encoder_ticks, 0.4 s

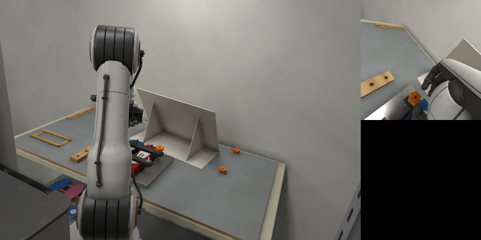R joints -34 15 109 -25 21 20, 586 355 114, 3 1 -100, 90 42 3, 24, tips 24 35 155, 24 98 157, 9 62 105, -14 57 94, -30 55 84. Torso joints 501. Base. Camera -322 -315 683, 84 37 -39, 45 -89 11
1659,2221,3293,1766,2284,2279,24,24,35,155,24,98,157,9,62,105,-14,57,94,-30,55,84,501,0,0,2048

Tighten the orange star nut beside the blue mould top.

1659,2229,3291,1803,2267,2246,24,23,35,155,24,99,157,9,62,105,-14,58,93,-31,56,84,501,0,0,2048
